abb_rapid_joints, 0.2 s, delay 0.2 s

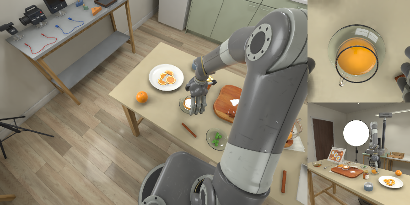R joints -19 33 5 113 -16 42 160, 509 197 83, -2 -1 -100, -79 -61 3, 146, tips 0 -86 176, 30 83 178, 0 83 179, -30 83 178. Torso joints 895. Base. Head 28 60. Camera 0 188 828, 45 24 -86, 47 -88 0
MoveAbsJ [-19.3,33.2,5.4,112.8,-16.1,41.6,159.7], vmax, fine, tool0;
g_MoveTo 145.6;
Set_thumb [0.0,-85.7,176.2];
Set_index [30.3,83.1,178.4];
Set_middle [0.0,83.2,178.6];
Set_ring [-30.3,83.0,178.5];
Set_torso [894.8];
Set_base [0.0,0.0,0.0];
Set_head [27.9,59.6];

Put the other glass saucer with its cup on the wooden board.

MoveAbsJ [-26.4,39.5,-3.0,112.5,-5.3,34.0,154.6], vmax, fine, tool0;
g_MoveTo 141.4;
Set_thumb [0.0,-81.2,177.8];
Set_index [30.3,80.9,179.1];
Set_middle [0.0,81.7,179.0];
Set_ring [-30.3,81.1,178.9];
Set_head [27.7,59.6];
